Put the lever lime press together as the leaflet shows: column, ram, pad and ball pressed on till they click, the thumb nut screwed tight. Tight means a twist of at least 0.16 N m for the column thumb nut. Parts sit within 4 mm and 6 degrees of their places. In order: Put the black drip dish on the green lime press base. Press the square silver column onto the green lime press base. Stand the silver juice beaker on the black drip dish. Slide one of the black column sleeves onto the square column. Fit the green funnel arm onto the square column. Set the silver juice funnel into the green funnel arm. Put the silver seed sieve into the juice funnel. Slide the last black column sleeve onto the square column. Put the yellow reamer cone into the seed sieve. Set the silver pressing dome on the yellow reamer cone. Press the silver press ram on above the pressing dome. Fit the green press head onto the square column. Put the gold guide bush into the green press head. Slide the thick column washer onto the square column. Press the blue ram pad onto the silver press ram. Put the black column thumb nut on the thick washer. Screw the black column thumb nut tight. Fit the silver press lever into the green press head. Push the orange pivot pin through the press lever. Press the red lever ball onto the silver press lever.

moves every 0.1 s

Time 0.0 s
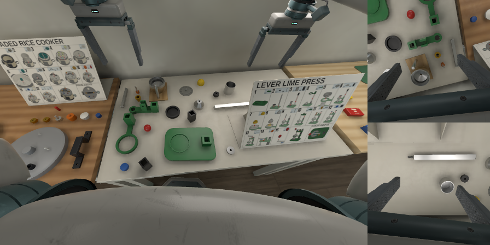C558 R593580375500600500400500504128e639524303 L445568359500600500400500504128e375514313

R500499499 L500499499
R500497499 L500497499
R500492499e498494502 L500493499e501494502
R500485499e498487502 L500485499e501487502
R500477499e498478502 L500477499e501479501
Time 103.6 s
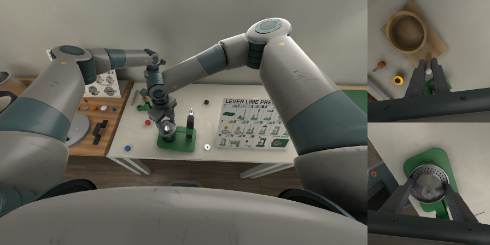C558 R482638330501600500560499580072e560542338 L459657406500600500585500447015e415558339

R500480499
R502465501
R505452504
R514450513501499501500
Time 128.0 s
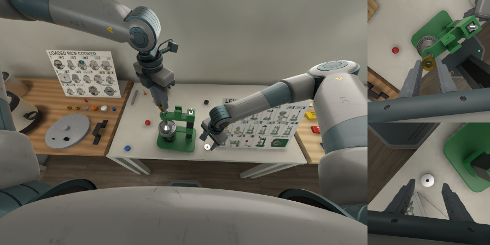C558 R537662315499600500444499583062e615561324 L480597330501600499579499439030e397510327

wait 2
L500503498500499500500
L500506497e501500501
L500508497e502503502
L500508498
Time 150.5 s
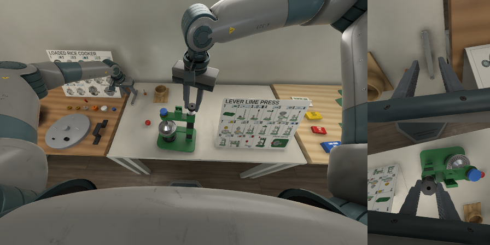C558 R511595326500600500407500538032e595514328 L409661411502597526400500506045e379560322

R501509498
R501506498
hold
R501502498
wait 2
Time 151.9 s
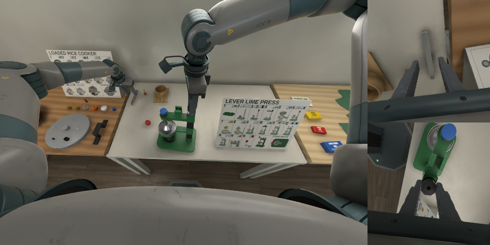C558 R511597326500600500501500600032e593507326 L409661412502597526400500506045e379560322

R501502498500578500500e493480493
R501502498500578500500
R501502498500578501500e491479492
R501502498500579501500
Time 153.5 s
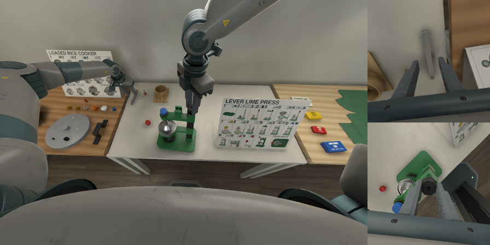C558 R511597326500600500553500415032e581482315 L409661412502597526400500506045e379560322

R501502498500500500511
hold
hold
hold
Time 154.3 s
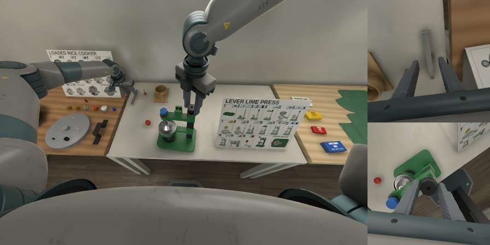C558 R511598326500600500573500431043e582484316 L409661412502597526400500506045e379559322

R501499499500432500500
R501499499500429501500e515527514
R501499499500428501500
R501499499500427501500
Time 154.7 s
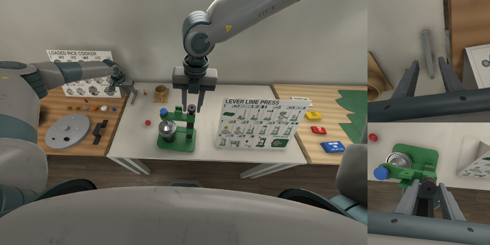C558 R511598326500600500600500500043e587492320 L409661411502597526400500506045e379560322

R501500499500427500500
R501500499501428500500e510525510
R501500499500428500500
R501499498500428501500
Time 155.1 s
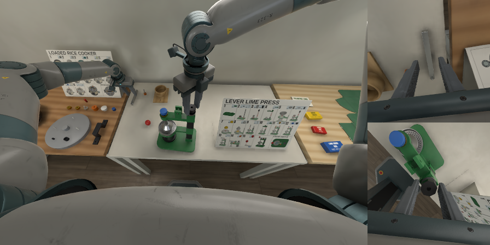C558 R511598326500600500570500571043e590500324 L409661411502597526400500506045e379559322

R501499498500427500500e508523509
R501499499500427500500
R501500499500427500500e505521508
R501500499500428500500
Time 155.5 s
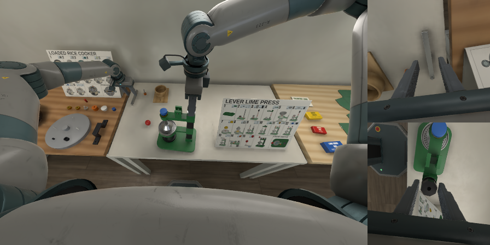C558 R511598326500600500499500600043e593507326 L409661411502597526400500506045e379559322

R501500499500428500500e505519506
R501499499500427500500
R501499498500427500500
R501499498500427500500e504519506
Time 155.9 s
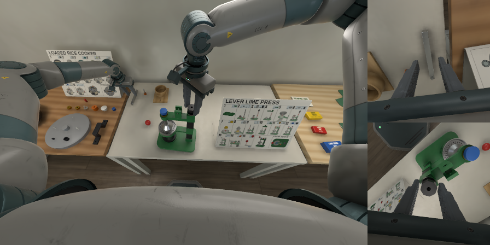C558 R511598326500600500436500577043e594512328 L409661411502597526400500506045e379559322

R501500498500428500500
R501500499500428500500
R501500499500428500500e502516504
R501499499500427500500
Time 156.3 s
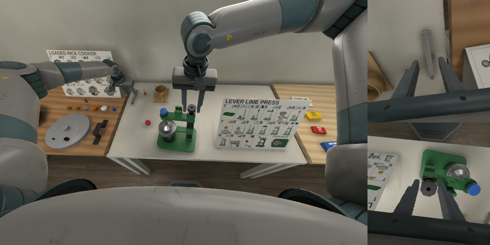C558 R511598326500600500400500500043e595518329 L409661411502597526400500506045e379559322

R501499499500427500500
R501499499500427500500e501517504
R501499499500427500500
R501499499500428500500e501516504
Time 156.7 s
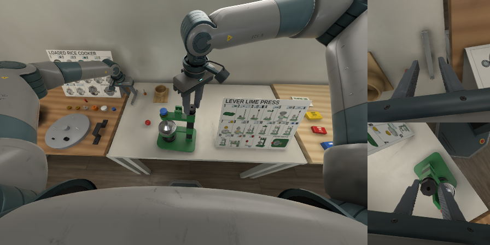C558 R511597326500600500423500436043e595522331 L409661411502597526400500506045e379559322

R501500499500431500500
R501500499500449500500
hold
hold
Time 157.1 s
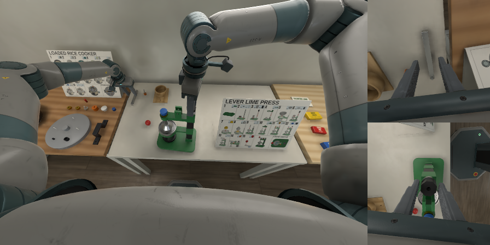C558 R511598326500600500475500403043e595527331 L409662411502597526400500506045e379560322

R501499498
hold
hold
R501499499500500500460
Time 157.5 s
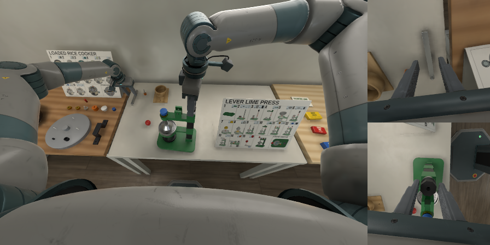C558 R511598326500600500477500403040e595527332 L409662411502597526400500506045e379560322

R501499499500500500460
R501499498500500500468
hold
R501499498500503500500
R501499498500522500500e500495499
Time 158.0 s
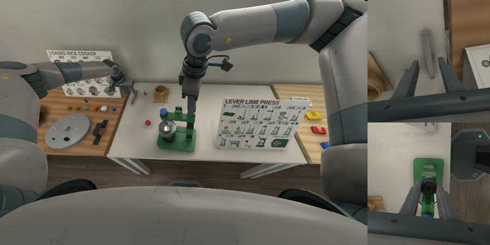C558 R511598326500600500475500403032e595527331 L409662411502597526400500506045e379560322

R501499498500544500500
R501499498500562500500e500487497
R501499498500570500500
R501499498500573500500
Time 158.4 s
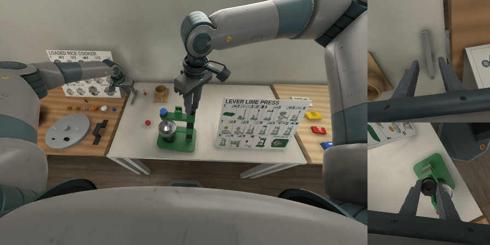C558 R511598326500600500423500436032e595523331 L409661411502597526400500506045e379560322

R501499498500574500500e499485496
R501499498500574500500
R501499498500574500500
R501499498500574500500e498485496
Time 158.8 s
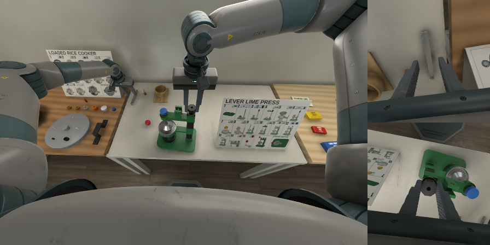C558 R511598326500600500401500511032e595518329 L409661411502597526400500506045e379559322

R501499498500575500500
R501499498500575500500
R501499498500575500500e497484496
R501499498500574500500
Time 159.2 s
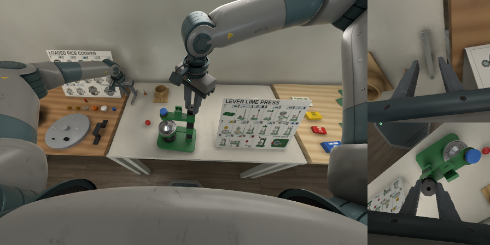C558 R511598326500600500439500579032e594513328 L409661411502597526400500506045e379560322

R501499498500574500500e495482495
R501499498499574500500
R501499498499575500500e495482494
R501499498499575500500
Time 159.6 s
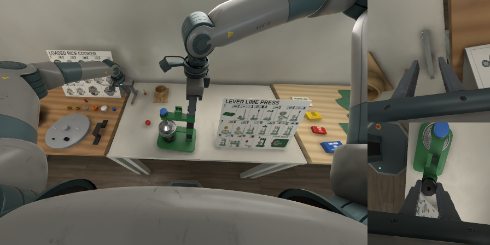C558 R511598326500600500515500599032e593507326 L409661411502597526400500506045e379560322

R501500498500575500500
R501500498500574500500e493481493
R501500498500574500500
R501500498500575500500
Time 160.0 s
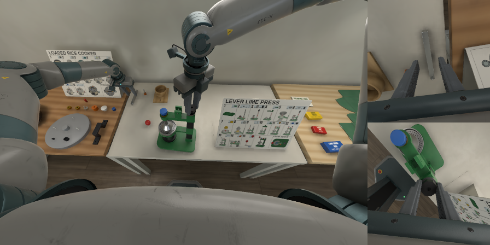C558 R511598326500600501575500566032e591500324 L409661411502597526400500506045e379559322

R501500498500575500500e490479492
R501500498500575500500
R501500498500574501500e487476490
R501500498500574501500
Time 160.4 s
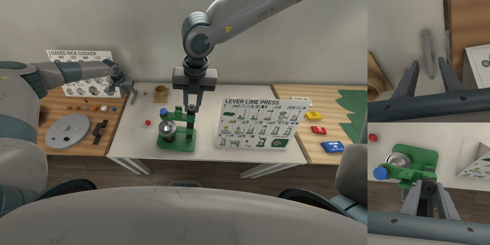C558 R511598326500600501598500482032e587493321 L409661411502597526400500506045e379560322

R501500498500574501500
R501500498500575500500e483476487
R501500498500571500500
R501500498500552500500
